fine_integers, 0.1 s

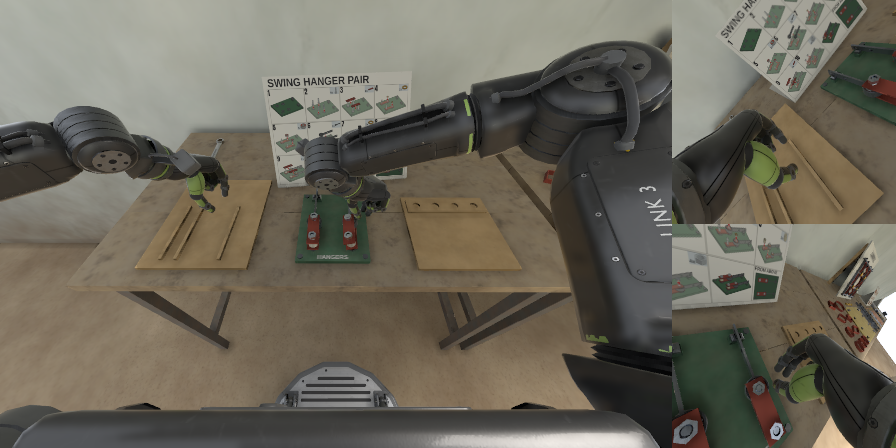R 473 -63 65, 1 -3 -100, 60 -80 3, 9, tips 15 35 125, 24 58 126, 6 58 125, -10 40 66, -21 39 59. L 466 267 113, 0 0 -100, -97 26 0, 22, tips 15 -21 124, 15 -72 125, 7 -44 74, -10 -40 66, -21 -39 59. Base. Head 0 50. Camera 99 2 463, 64 0 -77, 0 -100 0
47275,-6308,6485,29438,9907,54,853,1489,3491,12464,2378,5842,12567,583,5844,12521,-980,3982,6605,-2147,3880,5948,46580,26726,11340,19133,-24906,-26,2152,1472,-2122,12401,1518,-7190,12522,668,-4356,7405,-988,-4031,6632,-2114,-3893,5939,0,0,0,-8,8708

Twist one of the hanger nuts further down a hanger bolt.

46999,-6187,7070,28882,11611,-61,851,1510,3458,12459,2379,5797,12529,577,5828,12466,-984,3979,6597,-2127,3873,5950,46585,26720,11335,19135,-24908,-33,2126,1463,-2094,12405,1515,-7177,12518,664,-4375,7356,-992,-4039,6632,-2086,-3885,5942,-4,11,1,-14,8706
